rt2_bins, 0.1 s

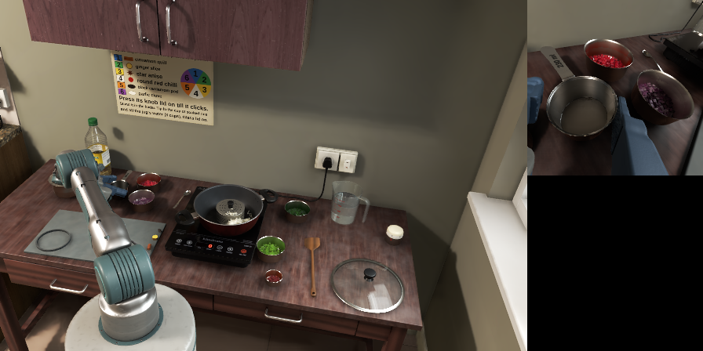R 762 27 39, 20 -80 -57, -97 -25 0, 90. Base. Camera -858 -83 1142, 81 -24 -54, -26 -97 5

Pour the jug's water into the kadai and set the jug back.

0 128 128 128 128 128 128 0 128 128 128
